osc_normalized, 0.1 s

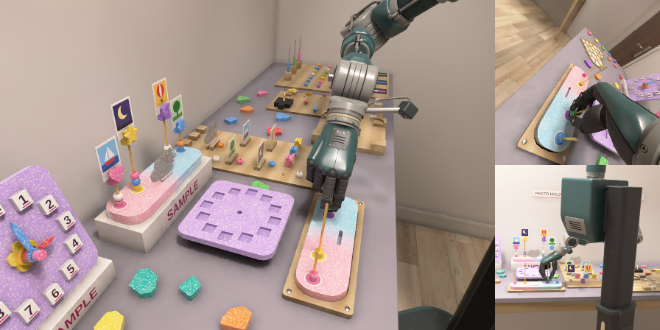R 398 -67 877, 6 -2 -100, 56 83 2, 7, tips 15 35 124, 24 56 126, 6 57 125, -10 43 56, -22 42 51. Base. Camera 669 381 1255, -20 -83 -52, -97 23 1

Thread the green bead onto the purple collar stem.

[0.001, 0.001, 0.011, 0.000, 0.000, 0.000, 0.83, 0.000, -0.010, 0.000, 0.000, 0.010, 0.000, 0.000, 0.007, 0.001, 0.000, 0.000, 0.000, 0.000, 0.000, 0.000, 0.000, 0.000, 0.000]
